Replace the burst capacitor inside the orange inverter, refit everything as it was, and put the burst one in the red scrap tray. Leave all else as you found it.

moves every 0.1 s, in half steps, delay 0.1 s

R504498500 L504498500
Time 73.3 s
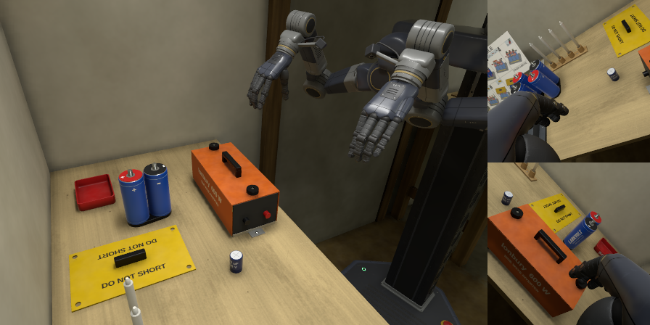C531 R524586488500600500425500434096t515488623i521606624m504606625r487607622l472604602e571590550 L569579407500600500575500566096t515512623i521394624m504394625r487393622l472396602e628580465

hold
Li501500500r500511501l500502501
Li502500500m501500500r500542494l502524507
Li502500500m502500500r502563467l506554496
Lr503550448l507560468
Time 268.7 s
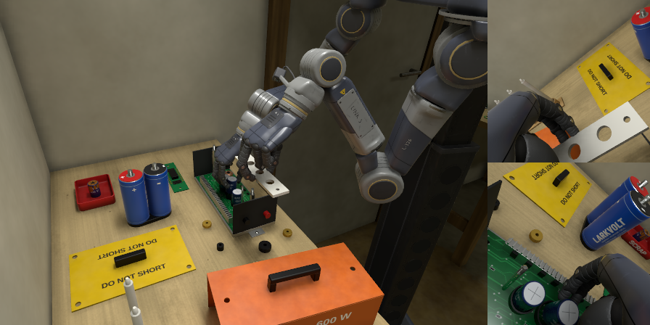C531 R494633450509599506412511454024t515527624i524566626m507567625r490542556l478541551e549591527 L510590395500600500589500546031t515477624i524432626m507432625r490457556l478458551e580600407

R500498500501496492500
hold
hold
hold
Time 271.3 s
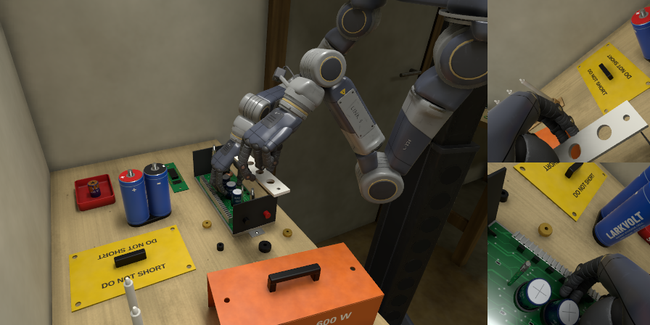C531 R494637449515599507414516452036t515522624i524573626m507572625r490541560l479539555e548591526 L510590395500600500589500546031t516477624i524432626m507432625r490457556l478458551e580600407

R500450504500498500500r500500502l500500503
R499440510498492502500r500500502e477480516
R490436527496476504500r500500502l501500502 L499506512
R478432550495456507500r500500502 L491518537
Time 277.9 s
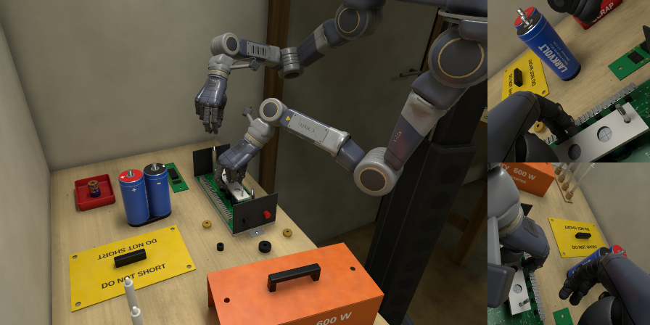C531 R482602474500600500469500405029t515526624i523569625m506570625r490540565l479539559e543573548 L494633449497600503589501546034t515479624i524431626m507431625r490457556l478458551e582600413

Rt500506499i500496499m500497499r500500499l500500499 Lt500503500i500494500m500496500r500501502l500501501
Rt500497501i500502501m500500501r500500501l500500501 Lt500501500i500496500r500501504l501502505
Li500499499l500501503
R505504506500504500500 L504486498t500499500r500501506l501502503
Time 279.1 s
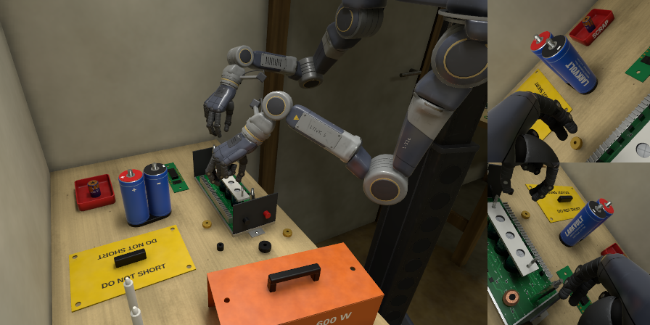C531 R485614492500600500440500420030t515524625i524570626m506570626r490540566l478539560e564582550 L492619429499600502599501516041t515481624i524426625m507426625r490460566l479462558e585602406

R510558539500522500500e553522485 L490494392496550500500l500499501
R509564529502516500500e540522480 L491516404496546500500
R506566518502510500500 L493550422498536500500
R505560508 L495576448498524500500
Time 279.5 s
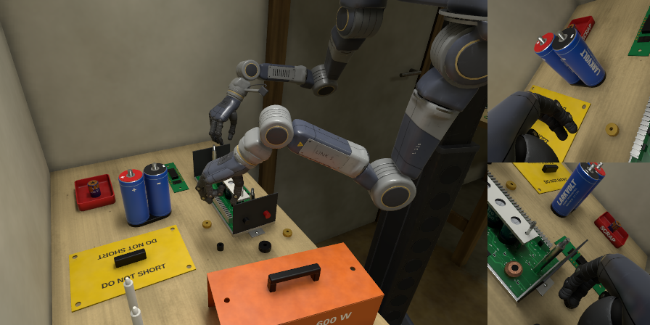C531 R487627501500600500427500432030t515524625i524570626m506570626r490540566l478539560e576588547 L489619406500600501598500479041t515481624i524426625m507426625r490460566l479461559e583602402

R502550502 L500586476498512500500
R502538500 L503574494
R502526500 L504552500
R504514500 L502530500
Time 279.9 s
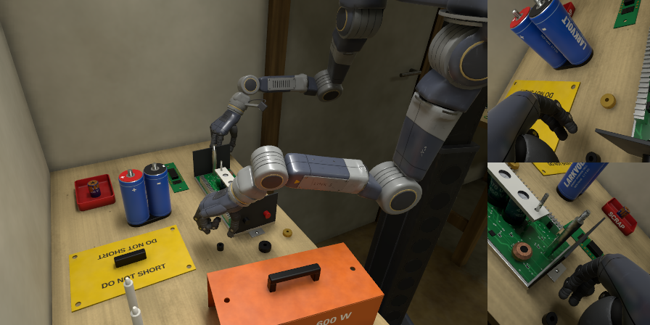C531 R487639502500600500426500433030t515524625i524570626m506570626r490540566l478539560e579591542 L488637399500600500595500469041t515481624i524426625m507426625r490460566l479461560e587603401

hold
hold
L502498500
hold
hold
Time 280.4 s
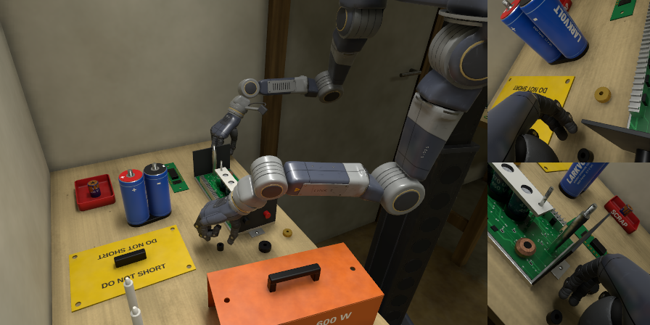C531 R487640502500600500426500433030t515524625i524570626m506570626r490540566l478539560e579591542 L488640399500600500595500469041t515481624i524426625m507426625r490460566l479461560e587603400

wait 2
L502500502
hold
L502498500
hold
R502502500 L502500498t500496500i500503500m500504500
R500512500500502502500 L504514496t500495500i500504500m500505500
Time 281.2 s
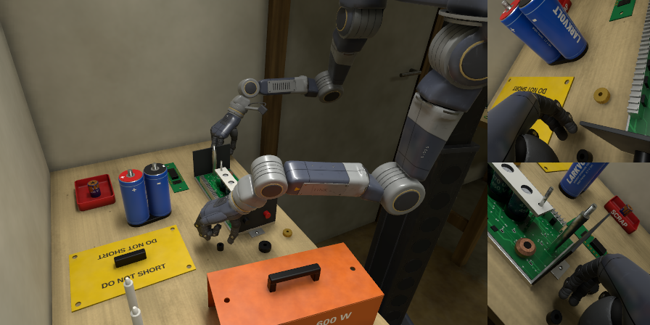C531 R487640502500600500426500433030t515524625i524570626m506570626r490540566l478539560e579591542 L488640399500600500595500469040t515481624i524426625m507426625r490460566l479461560e587603401

R500524500 L504526496i500504500
R500528500 L504528498t501494499m500503499r500500499
R500524500500500500500 L502522500t500499500m500501500r499500500
R502512500 L502512500t501492499i499504500m500504499r500500499l500500499
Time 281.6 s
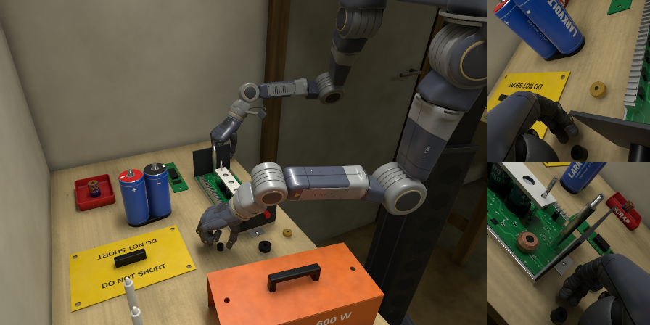C531 R487645502500600500425500434030t515524625i524570626m506570626r490540566l478539560e579592540 L489645399500600500595500469029t515474624i524430625m507431625r490460566l479461560e588603400

Lt500501500i500501500m500499500r500500501l501500500
hold
Li500498500m500498501
Rt500505500i500494500m500495500 Lt500498501i500503501m500503501
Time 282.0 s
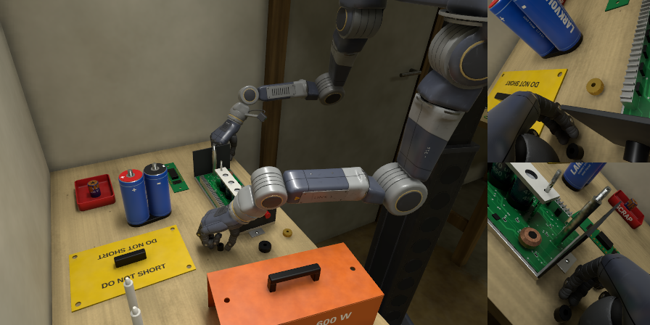C531 R487646502500600500425500434030t515524625i524570626m506570626r490540566l478539560e580592540 L489646399500600500595500469027t515474624i524432625m507431625r490460566l479461559e588603400

Rt500506500m500494500 Li500504500m500504500
Ri500493500m500494500 Lt500496500i500505500m500505500r500500499
Rt500505500i500493500m500494500 Lt500495500i500506500m500505500
Rt500504500i500493500m500494500 Lt500495500i500505500m500505500
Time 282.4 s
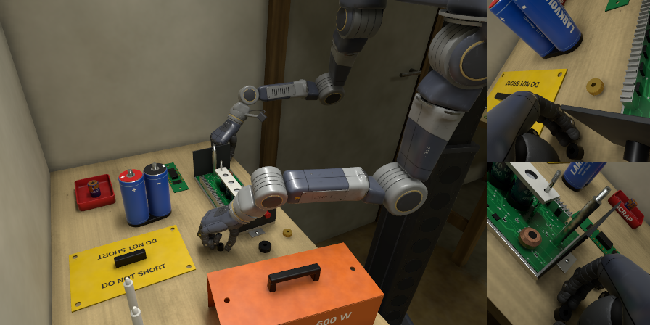C531 R487646502500600500425500434018t515530625i524563626m506563626r490540566l478539560e580592540 L489646399500600500595500469021t515471624i524436625m507435625r490460566l479461560e589603400

Rt500505500i500493500m500494500 Lt500496500i500506500m500505500
Rt500500499i500498499m500494499 Lt500495500i500506500m500505500
Rt500505499i499497499m500498499l500500499 Lt499500500i500504500m500506500
Rt501510497i499496498m500498498r500500498l501500498 Lt500496499i500502499m500501499
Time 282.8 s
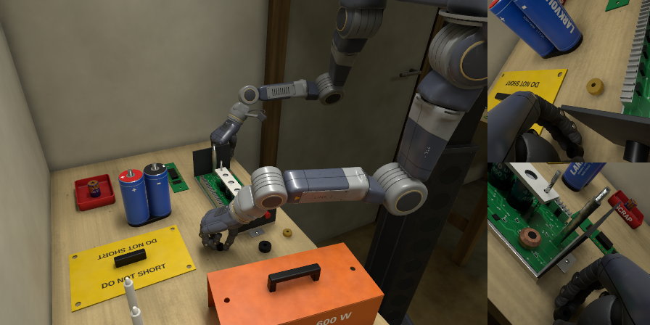C531 R487646502500600500425500434012t515530625i524557626m507558626r490540566l478539560e580592540 L489646399500600500595500469012t515468625i524442626m507441626r490460566l479461560e588603400

Rt501515496i499494498m499497498r500500497l501500497 Lt501491497i499503498m499502498r500500498l500500499
Rt501513496m499495498r500500497 Lt502485495i499504498m499503497r500500497l500500497
Ri498493497m499494497r500500497l501500497 Lt501487496i499505498m500505498r500500497
R502496498i498493498r500500497 L502498498i499507498m500506498r500500497l501500497
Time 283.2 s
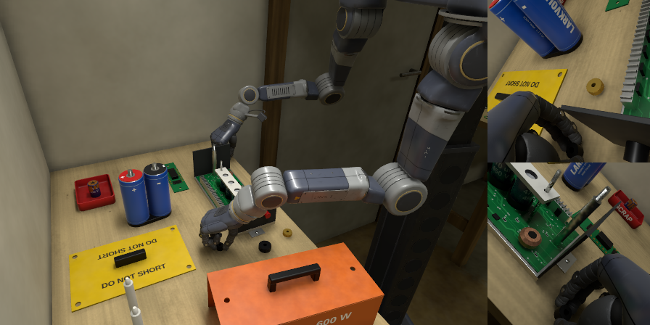C531 R487646502500600500425500434010t515533624i524558626m506559626r490540563l479539557e580592540 L489646399500600500595500469011t515466624i524441626m506441625r490460564l479461558e588603400

R502482498r500500497l501500498 L502484498r500500497
R502464500m500495498r500500497l500500498 L502466500r500500497l500500498
R502438500 L502442500r500500497l500500498
R504416500i499492497r500501497l500500498e487480529 L502422500
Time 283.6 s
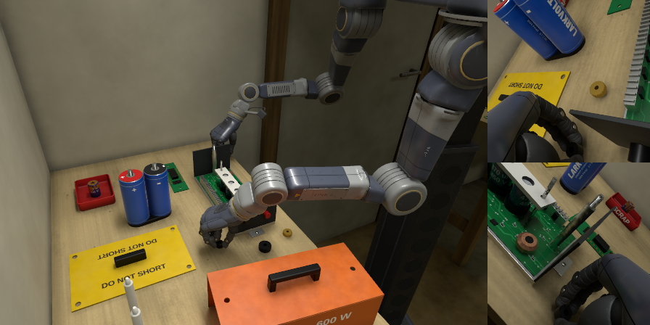C531 R487643502500600500425500434010t515533624i524558626m506558625r490540560l479539555e579592541 L489643399500600500595500469010t515466624i524442626m506441625r490460561l479460555e588603400

R504402496e477474534 L504406504r500499497l500499498e471494511
R503398490500496500500e467470533 L507402513
R501406468500486500500r499501499l500501499 L516414539
R499422440500476500500 L526434562t501489497r499499499l500499499
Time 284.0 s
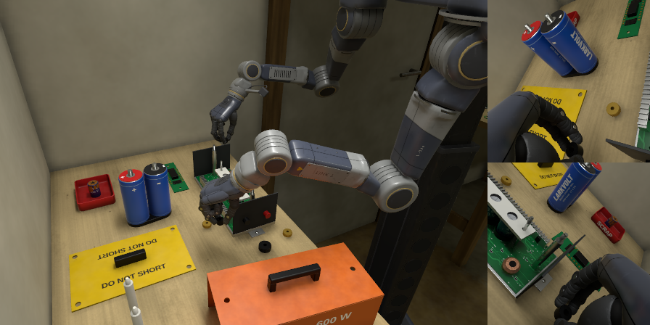C531 R487620501499600500427500432009t514533624i525557626m506558625r490541557l479539553e572585549 L490621401499600500595501469010t515466624i524442626m506441625r490459557l479459552e583602402

R500454414500466498500 L534460581
R501482398500458498500t502512497r500501499l500501499 L536480591
R498498392500456500500e416480482 L539488595r500498499l500499499
R499506396498458502500e421482475 L536494591
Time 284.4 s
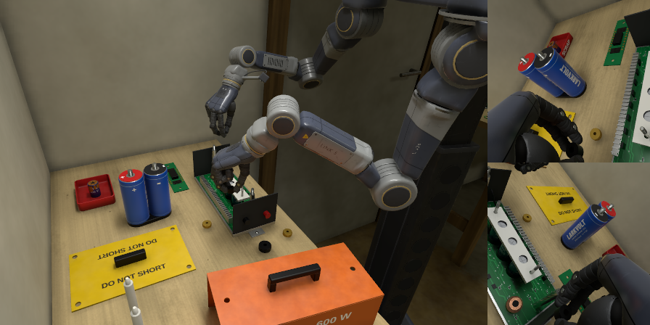C531 R486611481500600500448501414009t514533624i525557626m506558625r490542556l478541551e554580548 L497613420500600500595500469010t515466624i524442626m506441625r490458557l478459552e587602403

R501524420498468502500 L528516568
R501542450500478500500 L520536542
R502542474 L512538519
R501532492 L504528504
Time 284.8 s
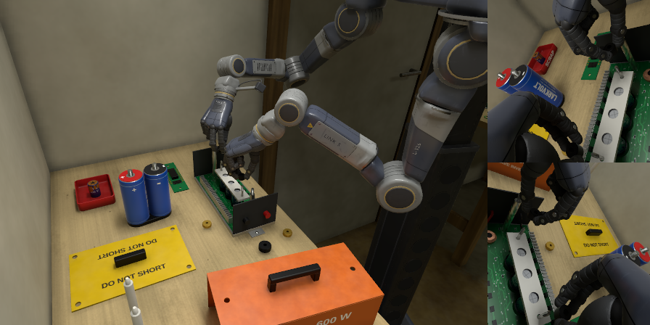C531 R486617466500600500467500405009t514533624i525557626m506558625r490542556l478541551e547580544 L502617433500600500595500469010t515466624i524442626m506441625r490457556l478458551e590603402

R502516500 L502516498
hold
hold
hold
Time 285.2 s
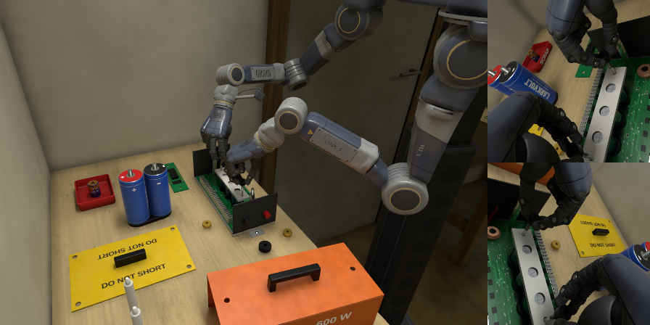C531 R486621466500600500468500405009t514533624i525557626m506558625r490542556l478541551e548581542 L502621433500600500595500469010t515466624i524442626m506441625r490457556l478458551e592603401

R502504500 L502504500
R502508500t503512496r500501500l500501500 L502508500
R502510500 L502510500
R502508498 L502508498
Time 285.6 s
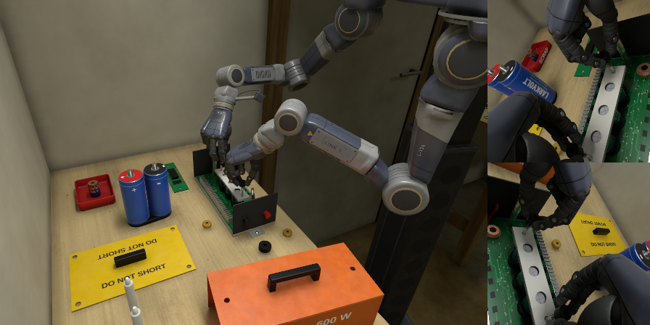C531 R486623466500600500468500405009t515533624i525557626m506558625r490543556l478542551e548582542 L502622433500600500595500469010t515466624i524442626m506441625r490457556l478458551e593603401

R502506498 L502504498
hold
hold
Ri497491497
L502500500
